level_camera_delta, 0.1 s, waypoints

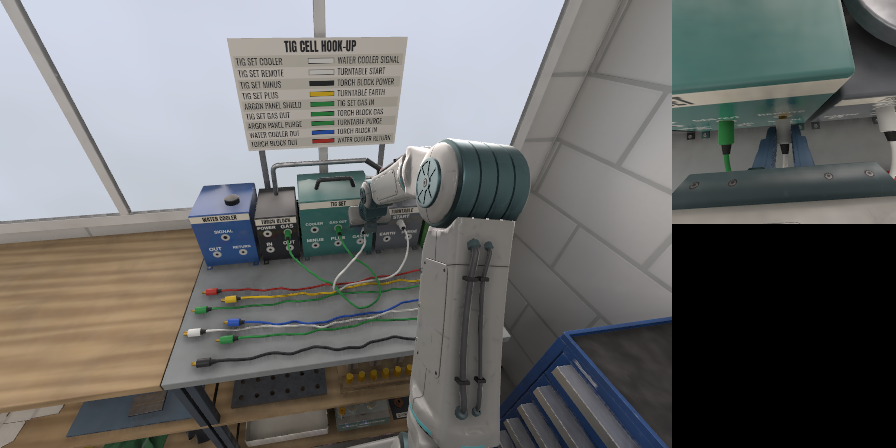R 85 532 688, -7 87 49, 99 0 14, 17. Base. Head -11 37. Camera 654, 0 60 80, 100 0 0

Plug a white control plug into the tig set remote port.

R498501512500500500483 B500500500 E503502
